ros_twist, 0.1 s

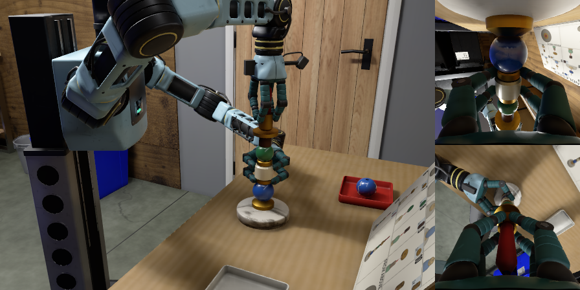R 439 -180 258, 0 0 -100, 28 -96 0, 3, tips 19 -10 130, 19 10 130, -19 12 131, -19 -11 130. L 438 -176 115, -21 -98 0, 98 -21 0, 29, tips 19 24 130, 19 -21 130, -19 -26 130, -19 27 130. Base. Camera 339 -1013 495, -1 94 -35, 100 1 -1

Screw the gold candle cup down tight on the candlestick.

right_twist: {linear: {x: -0.006, y: 0.003, z: 0.001}, angular: {x: -0.06, y: -0.03, z: -1.74}}
right_gripper: {position: 0.004}
right_thumb: {thumb_x: 0.000, thumb_y: 0.000, thumb_z: 0.000}
right_index: {index_x: 0.000, index_y: 0.011, index_z: 0.001}
right_middle: {middle_x: 0.000, middle_y: 0.000, middle_z: 0.000}
right_ring: {ring_x: 0.000, ring_y: 0.000, ring_z: 0.000}
left_twist: {linear: {x: 0.000, y: 0.000, z: 0.000}, angular: {x: 0.00, y: 0.00, z: 0.00}}
left_gripper: {position: 0.014}
left_thumb: {thumb_x: 0.000, thumb_y: 0.000, thumb_z: 0.000}
left_index: {index_x: 0.000, index_y: 0.000, index_z: 0.000}
left_middle: {middle_x: 0.000, middle_y: 0.000, middle_z: 0.000}
left_ring: {ring_x: 0.000, ring_y: 0.000, ring_z: 0.000}
cmd_vel: {linear: {x: 0.000, y: 0.000}, angular: {z: 0.00}}
